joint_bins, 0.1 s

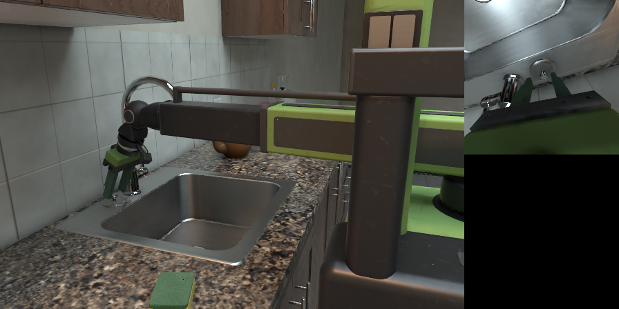R joints -82 248 0 -64 0, 165 875 210, 6 44 -90, -99 13 0, 46. Torso joints 679. Camera -652 177 597, 89 36 -27, 37 -93 -2

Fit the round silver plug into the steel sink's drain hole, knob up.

128 128 128 128 128 106 128
